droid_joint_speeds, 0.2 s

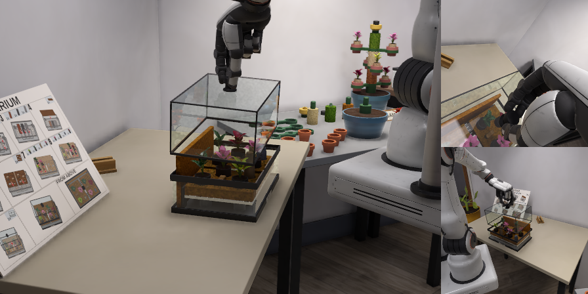R joints -65 -7 117 -70 91 80, 376 310 290, 8 -1 -100, 88 -48 8, 20, tips 21 44 176, 34 84 178, 8 86 178, -14 61 79, -31 59 72. Torso joints 473. Base. Camera -567 1185 526, 71 -64 -30, -67 -74 0

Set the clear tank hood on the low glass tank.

[0.00, 0.01, 0.03, 0.01, -0.04, 0.05, 0.97, 0.000, 0.000, 0.000, 0.000, 0.000, 0.000, 0.000, 0.000, 0.000, 0.000, 0.000, 0.000, 0.000, 0.000, 0.000, 0.000, 0.000, 0.000, 0.00]
